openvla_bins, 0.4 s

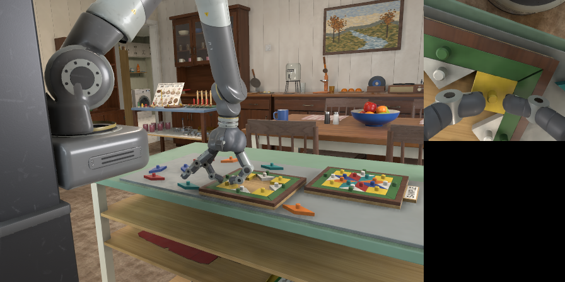R 44 126 991, -2 97 22, -94 -10 33, 18, tips 0 -22 158, 30 126 156, 0 19 160, -30 125 157. Base. Camera 357, -4 -98 -19

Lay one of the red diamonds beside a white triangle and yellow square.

121 109 128 128 128 128 30 128 128 128 128 128 128 128 128 128 128 128 128 128 128 128
